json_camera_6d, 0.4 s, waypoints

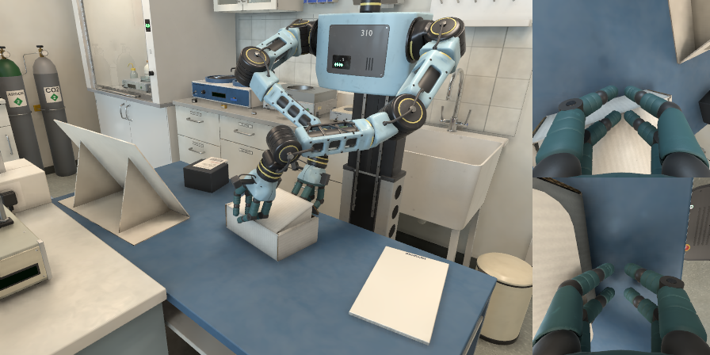R 111 94 1086, -25 96 15, 71 7 70, 11, tips 18 -16 132, 19 12 131, -19 11 131, -19 -17 133. L -54 93 926, -42 75 52, -48 -66 57, 7, tips 18 11 131, 19 -12 131, -19 -8 129, -19 12 131. Base. Camera 1407, 1 -93 -38
{"right": {"position": [0.111, 0.094, 1.086], "rotation": [-0.661, -0.286, 0.694, 0.706, 0.074, 0.704], "gripper": 0.011, "thumb": [0.018, -0.016, 0.132], "index": [0.019, 0.012, 0.131], "middle": [-0.019, 0.011, 0.131], "ring": [-0.019, -0.017, 0.133]}, "left": {"position": [-0.054, 0.093, 0.926], "rotation": [-0.772, 0.006, -0.636, -0.478, -0.665, 0.574], "gripper": 0.007, "thumb": [0.018, 0.011, 0.131], "index": [0.019, -0.012, 0.131], "middle": [-0.019, -0.008, 0.129], "ring": [-0.019, 0.012, 0.131]}, "base": [0.000, 0.000, 0.000]}

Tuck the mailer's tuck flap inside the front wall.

{"right": {"position": [0.103, 0.089, 1.077], "rotation": [-0.661, -0.291, 0.692, 0.659, 0.216, 0.720], "gripper": 0.015, "thumb": [0.018, -0.018, 0.131], "index": [0.019, 0.015, 0.131], "middle": [-0.019, 0.014, 0.131], "ring": [-0.019, -0.016, 0.131]}, "left": {"position": [-0.052, 0.097, 0.931], "rotation": [-0.772, 0.012, -0.636, -0.481, -0.665, 0.571], "gripper": 0.006, "thumb": [0.018, 0.011, 0.131], "index": [0.019, -0.012, 0.131], "middle": [-0.019, -0.020, 0.134], "ring": [-0.019, 0.012, 0.131]}, "base": [0.000, 0.000, 0.000]}
